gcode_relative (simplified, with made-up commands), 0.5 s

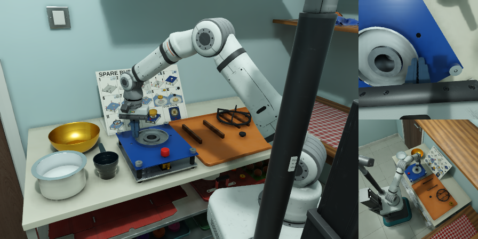R 495 417 81, -2 -2 -100, 29 96 -2, 1. Base. Camera -451 436 585, 89 -18 -42, -19 -98 3

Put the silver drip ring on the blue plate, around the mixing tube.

G91 G1 X0.2 Y-0.4 Z3.0 A0.2 B-0.1 C0.0 S17.4
